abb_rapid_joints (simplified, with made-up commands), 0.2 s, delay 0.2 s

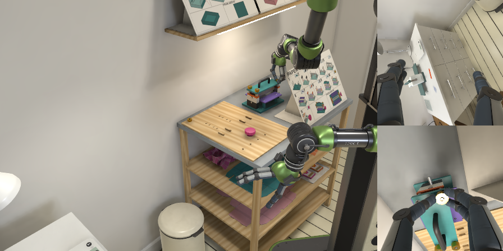R joints 98 16 72 23 -56 141, 37 -755 132, -2 4 -100, -40 92 4, 13, tips 0 -14 144, 12 16 145, -12 16 146. L joints -5 -26 121 0 -85 0, 416 190 199, 76 -7 -65, -64 6 -76, 126, tips 0 75 145, 12 -74 147, -12 -74 147. Torso joints 838. Base. Camera 677 1037 996, -6 -85 -52, -99 10 -6
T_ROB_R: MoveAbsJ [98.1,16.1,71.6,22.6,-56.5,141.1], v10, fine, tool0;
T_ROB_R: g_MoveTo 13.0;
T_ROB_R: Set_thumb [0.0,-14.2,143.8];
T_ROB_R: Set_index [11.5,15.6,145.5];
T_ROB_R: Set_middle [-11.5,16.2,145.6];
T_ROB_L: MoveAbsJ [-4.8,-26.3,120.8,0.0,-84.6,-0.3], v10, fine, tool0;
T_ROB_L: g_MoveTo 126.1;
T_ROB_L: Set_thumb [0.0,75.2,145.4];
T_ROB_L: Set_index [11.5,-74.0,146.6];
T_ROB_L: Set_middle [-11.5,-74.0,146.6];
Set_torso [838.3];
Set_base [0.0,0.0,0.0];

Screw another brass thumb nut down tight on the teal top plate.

T_ROB_R: MoveAbsJ [99.9,18.2,69.0,31.9,-65.6,120.0], v200, fine, tool0;
T_ROB_R: g_MoveTo 16.5;
T_ROB_R: Set_thumb [0.0,-17.1,144.0];
T_ROB_R: Set_index [11.5,17.7,145.6];
T_ROB_R: Set_middle [-11.5,18.2,145.7];
T_ROB_L: Set_index [11.5,-74.1,146.5];
T_ROB_L: Set_middle [-11.5,-74.1,146.5];
Set_base [0.1,0.0,0.0];
